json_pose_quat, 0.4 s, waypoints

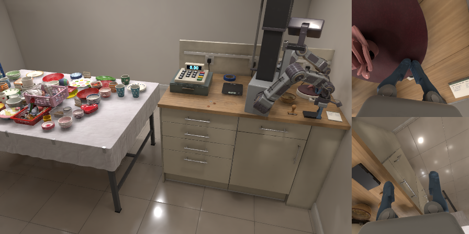R 363 -64 271, 0 0 -100, 0 -100 0, 72. L 363 438 200, 0 0 -100, 75 -66 0, 0. Base. Camera 181 -1668 1084, -38 76 -52, 89 45 0
{"right": {"position": [0.363, -0.064, 0.271], "rotation": [0.000, -1.000, 0.000, -0.001], "gripper": 0.072}, "left": {"position": [0.363, 0.438, 0.200], "rotation": [0.001, 0.911, 0.413, 0.000], "gripper": 0.000}, "base": [0.000, 0.000, 0.000]}

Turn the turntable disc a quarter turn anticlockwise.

{"right": {"position": [0.362, -0.064, 0.271], "rotation": [0.000, -1.000, 0.000, 0.000]}, "left": {"position": [0.379, 0.460, 0.196], "rotation": [0.001, 0.822, 0.569, 0.000], "gripper": 0.001}}
